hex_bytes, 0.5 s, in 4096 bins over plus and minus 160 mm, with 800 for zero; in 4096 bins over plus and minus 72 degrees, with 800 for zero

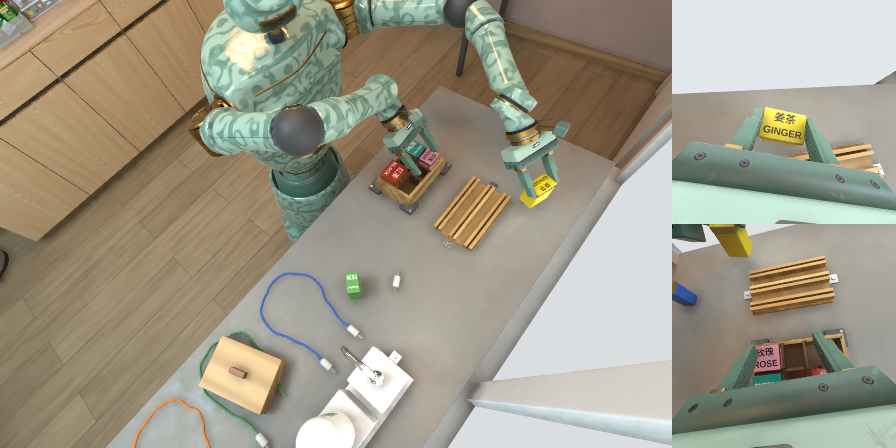R 106 768 550, 51 76 -40, -61 0 -79, 76. L 367 767 441, 37 70 -61, -86 1 -51, 56. Base. Camera 870, -15 89 44, 99 17 0

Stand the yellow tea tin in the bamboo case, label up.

82FD668338F582970A4E25ECC4344288A80577A911800800800
